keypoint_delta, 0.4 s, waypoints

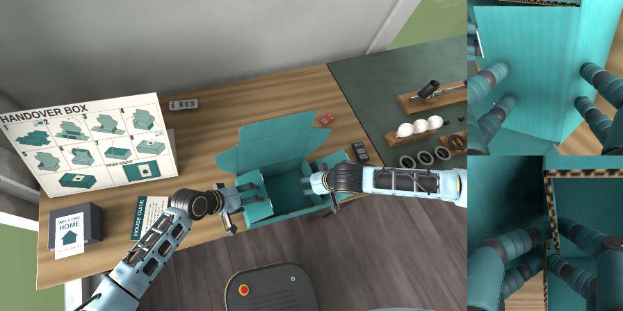R 272 784 266, -7 96 26, -97 0 -26, 0, tips 18 3 125, 19 17 132, -19 7 125, -19 -7 126. L 58 735 200, 66 71 25, -68 71 -20, 63, tips 19 38 131, 19 -41 131, -19 -38 131, -19 38 131. Base. Camera 1607, 2 91 42, 100 -2 0

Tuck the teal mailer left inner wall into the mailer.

R497504512507506477507506477t502489506i500485495m500487493r500513492 L525502509453515484467550489t500499500i500505501m500508500r500499500 B500500500
